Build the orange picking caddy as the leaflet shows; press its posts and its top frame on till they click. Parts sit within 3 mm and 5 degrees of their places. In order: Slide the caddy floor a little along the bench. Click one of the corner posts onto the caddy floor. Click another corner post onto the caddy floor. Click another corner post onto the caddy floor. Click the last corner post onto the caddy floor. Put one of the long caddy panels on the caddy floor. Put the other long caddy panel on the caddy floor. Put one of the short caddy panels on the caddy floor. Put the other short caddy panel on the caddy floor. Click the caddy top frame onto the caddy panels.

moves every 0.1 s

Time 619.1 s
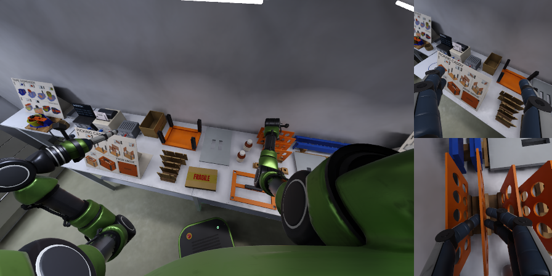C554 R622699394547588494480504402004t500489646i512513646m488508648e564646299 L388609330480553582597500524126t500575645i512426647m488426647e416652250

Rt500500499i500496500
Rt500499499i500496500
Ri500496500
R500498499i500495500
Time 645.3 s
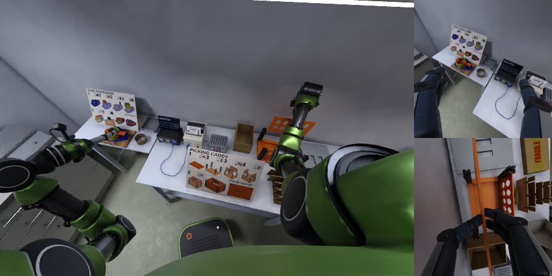C554 R631654392517597483475488404000t500494644i512508646m488508646e580631314 L388609330480553582597500524126t500575645i512426647m488426647e416652250

Re502509505 L500513499e499514502
L500510499e499511501
hold
hold
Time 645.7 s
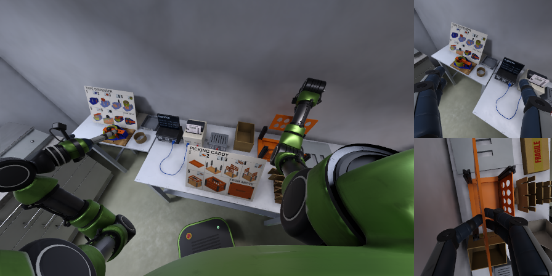C554 R631650392517597483475487404000t500494644i512508646m488508646e580629315 L388609330480553582597500524126t500575645i512426647m488426647e416652250

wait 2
L499500498
hold
R500498502
R502497509t500527484m500470481
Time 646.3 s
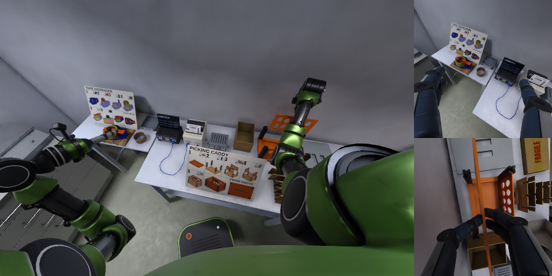C554 R631650392517597483475487404000t500494644i512508646m488508646e580629315 L388609330480553582597500524126t500575645i512426647m488426647e416652250

R503496515
R503496517
R503498514
R502501507
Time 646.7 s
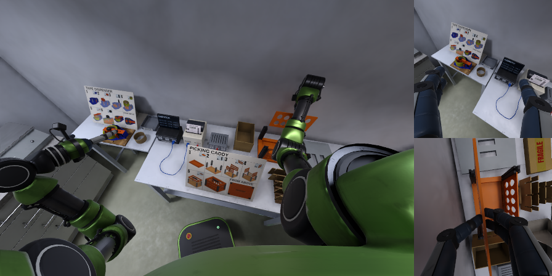C554 R633649398517597483475487404000t500493644i512508646m488508646e582625319 L388609330480553582597500524126t500575645i512426647m488426647e416652250

R500504502
R499504499
R499503498
hold
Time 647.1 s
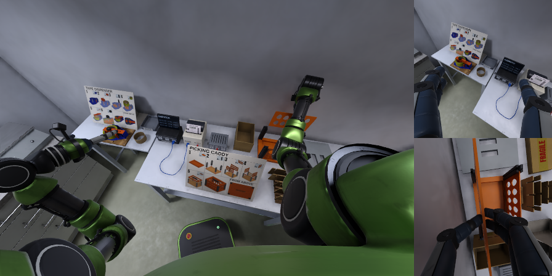C554 R633651399517597483475487404000t500493644i512508646m488508646e582625319 L388609330480553582597500524126t500575645i512426647m488426647e416652250

hold
hold
R500502499501500500500
R500504499502500500500
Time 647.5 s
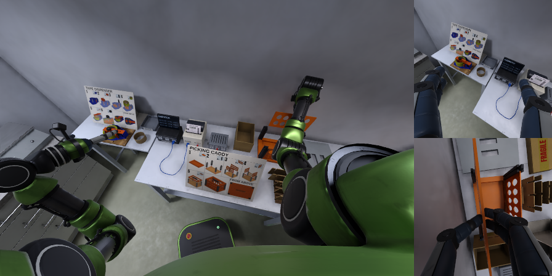C554 R633652399517597483475488404000t500493644i512508646m488508646e582625319 L388609330480553582597500524126t500575645i512426647m488426647e416652250

R500506499
R500507499
R500508499
R499509499
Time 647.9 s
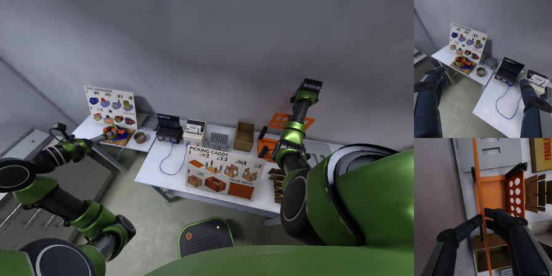C554 R633654399517597484475489404000t500493644i512508646m488508646e581626318 L388609330480553582597500524126t500575645i512426647m488426647e416652250

R499509499t500526485i500471481
R499509499
R499510499
R499511498
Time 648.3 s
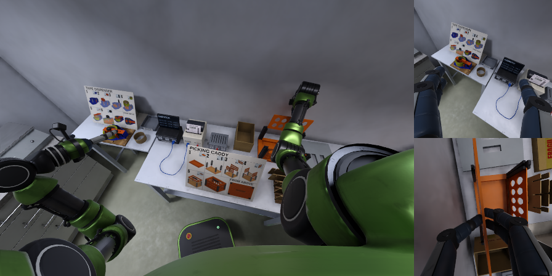C554 R633659399517597484475489404000t500493644i512507646m488507646e581627317 L388609330480553582597500524126t500575645i512426647m488426647e416652250

R499508498
hold
hold
hold
R500509499
